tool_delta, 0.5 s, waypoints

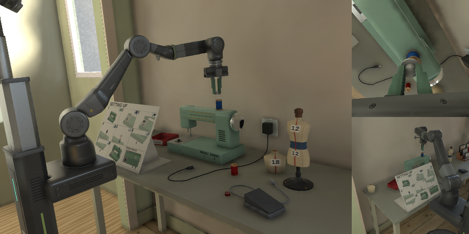R 187 197 1451, 0 100 0, 97 0 22, 17. Base. Camera 524, -2 21 98, 100 8 0

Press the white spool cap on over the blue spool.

R493507501500500500484 B500500500
